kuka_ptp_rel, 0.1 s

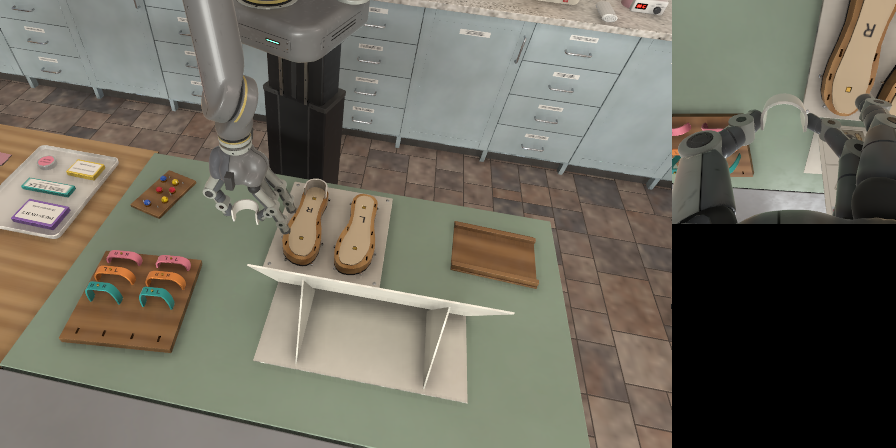R joints -15 43 14 125 -41 18 -57, 428 192 136, 0 0 -100, -39 92 0, 49, tips 0 -38 175, 30 95 176, 0 35 177, -30 95 177. Torso joints 958. Base. Camera 919 664 847, -59 -30 -75, -51 86 6

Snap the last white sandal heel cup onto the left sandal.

PTP_REL {A1 -4.18, A2 -0.78, A3 -1.17, A4 1.98, A5 0.56, A6 -1.86, A7 3.95}
GRIP(34.5)
